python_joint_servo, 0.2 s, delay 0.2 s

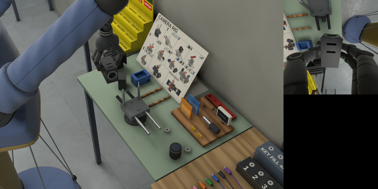R joints 133 3 -114 122 -50 26 18, 512 145 223, 0 0 -100, -98 -19 0, 52, tips 0 -37 176, 15 37 178, -15 37 178. Torso joints 628. Base. Camera 406 -1204 1342, 14 70 -70, 98 -20 -1
arm.servo_j([2.315, 0.058, -1.984, 2.128, -0.877, 0.450, 0.314])
arm.gripper.move(0.052)
arm.move_thumb(0.000, -0.037, 0.176)
arm.move_index(0.015, 0.037, 0.178)
arm.move_middle(-0.015, 0.037, 0.178)
torso.move(0.628)
base.move(0.000, 0.000, 0.000)

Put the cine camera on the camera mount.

arm.servo_j([2.406, 0.208, -2.049, 2.126, -0.907, 0.555, 0.077])
arm.gripper.move(0.037)
arm.move_thumb(0.000, -0.008, 0.167)
arm.move_index(0.015, 0.014, 0.172)
arm.move_middle(-0.015, 0.014, 0.172)
base.move(0.000, 0.000, 0.001)
